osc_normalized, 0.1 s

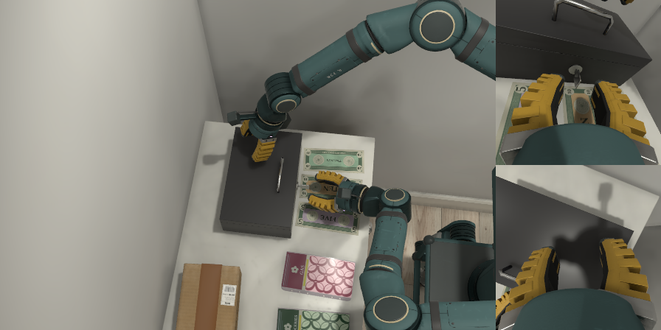R 737 -181 131, 34 20 -92, 50 -87 0, 49. L 572 -112 57, 90 -26 -35, -21 -96 19, 35. Camera 577 429 1365, 12 -40 -91, -99 -15 -7

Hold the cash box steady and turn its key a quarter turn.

[-0.037, -0.017, 0.091, 0.000, 0.000, 0.000, -1.00, -0.067, 0.021, 0.065, 0.000, 0.000, 0.000, -0.73]
